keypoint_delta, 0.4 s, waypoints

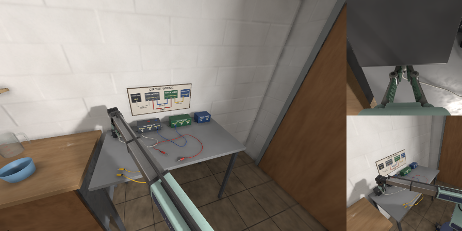R -462 636 790, -1 100 3, 96 0 29, 10. Base. Camera 1519, 0 49 87, 100 0 0

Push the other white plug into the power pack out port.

R497500510509500504489500498 B500500500
